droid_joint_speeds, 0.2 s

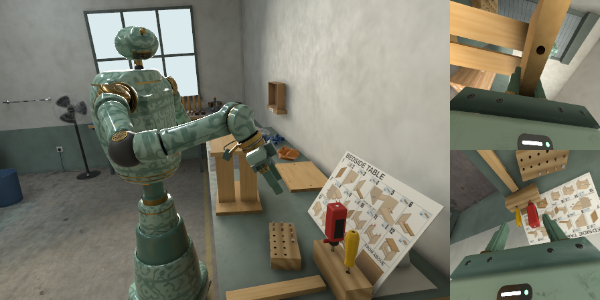R joints 60 54 -47 85 85 -89 48, 591 -404 1126, 50 0 -87, 0 100 0, 70. L joints 11 25 -12 109 123 -75 -134, 406 79 1124, 17 -98 -7, 2 -7 100, 18. Torso joints 462. Base. Camera 575 -1040 1443, -18 93 -32, 98 17 -7

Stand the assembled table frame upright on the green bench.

[0.00, -0.01, 0.00, 0.00, 0.00, -0.01, 0.01, 0.37, 0.52, 0.03, -0.50, 0.27, -0.79, 0.19, 0.92, 1.00, 0.000, 0.000, 0.000, 0.00]
